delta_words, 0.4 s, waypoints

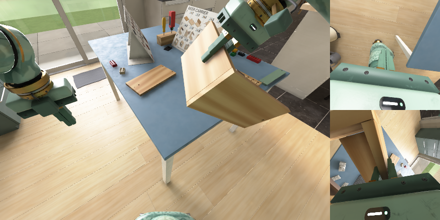R 120 171 323, -53 84 12, -85 -52 -8, 15. L -281 301 211, 1 100 0, 86 -1 51, 0. Base. Head 0 50. Camera 482, 0 77 64, 100 0 0

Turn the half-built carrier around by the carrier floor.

R left 13 up 24 away 52 tipnear 12 cw 18 tipleft 14 close 15 L near 1 open 5
